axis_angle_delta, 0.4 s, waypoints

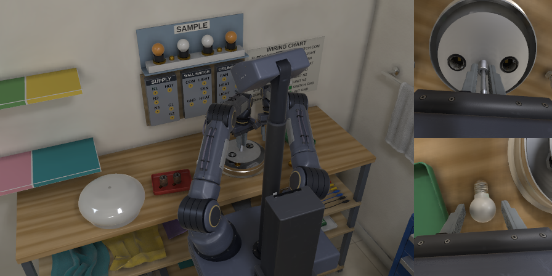R 586 -335 896, -29 5 -96, 13 99 1, 63. L 516 -148 953, 0 0 -100, -27 96 0, 17. Base. Camera -819 460 2042, 77 -26 -58, -34 -94 -3

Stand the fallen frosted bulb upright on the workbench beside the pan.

right position: 0.0 0.0 -1.2; rotation: -0.49 -0.87 -0.05 0.3
left position: 0.0 0.0 -1.0; gripper: 1.4
base: 0.0 0.0 0.0
